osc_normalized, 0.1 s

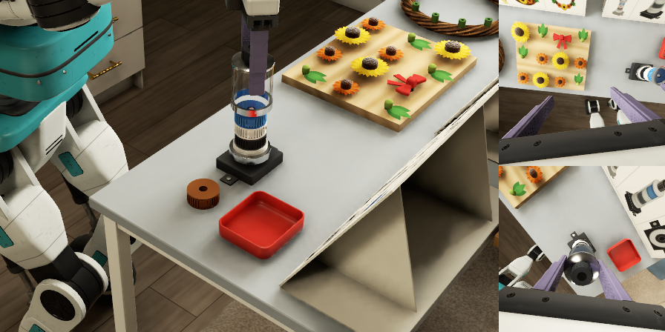R 509 -82 185, 0 0 -100, 54 -84 0, 67. L 522 196 259, 0 0 -100, 0 -100 0, 128. Camera 943 -1141 889, -30 73 -61, 92 40 3

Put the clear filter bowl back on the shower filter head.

[0.001, 0.001, -0.035, 0.000, 0.000, 0.000, 0.10, 0.000, 0.000, 0.000, 0.000, 0.000, 0.000, -1.00]
